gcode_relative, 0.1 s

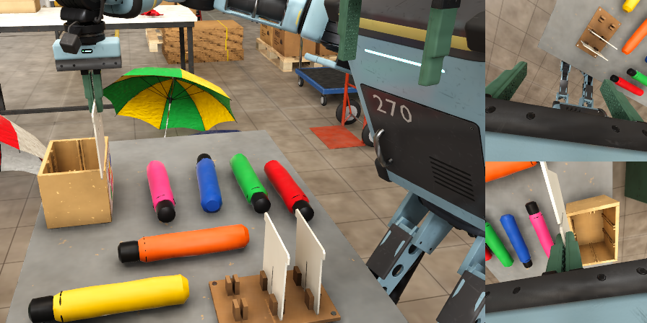R 590 -335 261, -1 0 -100, 96 -29 -1, 2. L 393 180 430, 0 0 -100, 0 -100 0, 110. Base. Camera 784 550 548, -46 -78 -42, -87 50 1

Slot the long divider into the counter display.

T1 G91 G1 X6.6 Y-22.0 Z-0.1 A0.0 B0.0 C0.0 S0.0
